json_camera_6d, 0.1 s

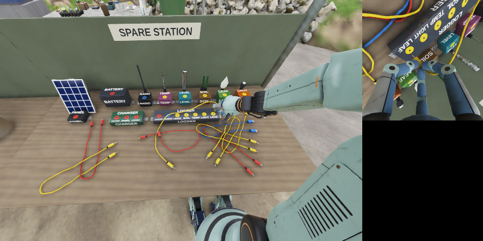R 191 -73 639, -36 -7 93, -39 -90 -21, 7, tips 0 -18 147, 8 1 144, -8 1 144. Base. Head -3 54. Camera 581, 0 -58 -81
{"arm": {"position": [0.191, -0.073, 0.639], "rotation": [-0.847, 0.440, -0.298, -0.390, -0.895, -0.215], "gripper": 0.007, "thumb": [0.000, -0.018, 0.147], "index": [0.008, 0.001, 0.144], "middle": [-0.008, 0.001, 0.144]}, "base": [0.000, 0.000, 0.000], "head": [-0.050, 0.949]}

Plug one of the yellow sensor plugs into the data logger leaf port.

{"arm": {"position": [0.190, -0.072, 0.640], "rotation": [-0.846, 0.443, -0.297, -0.393, -0.894, -0.215], "gripper": 0.000, "thumb": [0.000, -0.018, 0.147], "index": [-0.004, 0.000, 0.138], "middle": [0.003, 0.000, 0.138]}, "base": [0.000, 0.000, 0.000], "head": [-0.052, 0.947]}
